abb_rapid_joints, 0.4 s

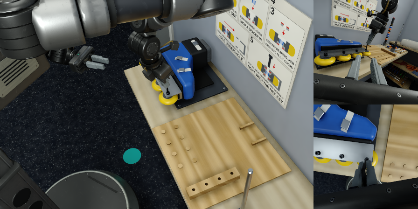R joints 83 41 -124 121 -58 -38 3, 420 -303 872, 24 -8 -97, -31 -95 0, 5. L joints 35 28 -92 86 9 28 39, 409 -39 882, 13 -99 0, -99 -13 0, 24. Torso joints 840. Camera -185 -747 1605, 52 43 -74, 51 -85 -13
T_ROB_R: MoveAbsJ [83.0,41.1,-124.3,121.0,-58.3,-38.5,2.8], vmax, fine, tool0;
T_ROB_R: g_MoveTo 5.4;
T_ROB_L: MoveAbsJ [35.1,28.1,-92.0,85.5,9.0,28.1,38.9], vmax, fine, tool0;
T_ROB_L: g_MoveTo 23.9;
Set_torso [839.6];

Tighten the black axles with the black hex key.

T_ROB_R: MoveAbsJ [81.0,41.8,-122.1,120.2,-59.2,-39.0,1.6], vmax, fine, tool0;
T_ROB_R: g_MoveTo 0.4;
T_ROB_L: MoveAbsJ [35.2,28.1,-92.0,85.5,8.9,28.1,39.0], vmax, fine, tool0;
Set_torso [838.8];
